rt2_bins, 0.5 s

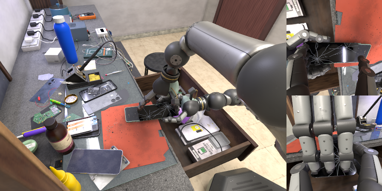R 378 509 6, 1 100 -9, 100 -1 0, 73, tips 0 -45 145, 23 38 147, 0 46 147, -23 38 146. L 374 534 41, 1 15 -99, 2 99 15, 126, tips 0 75 145, 23 -74 147, 0 -74 146, -23 -74 146. Camera -27 682 514, 70 -15 -70, -19 -98 2

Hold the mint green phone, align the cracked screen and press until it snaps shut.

0 128 128 128 128 128 128 138 128 128 128 128 128 128 128 128 128 128 128 128 126 153 149 128 128 130 0 128 128 128 128 128 127 128 128 128 128 128 128
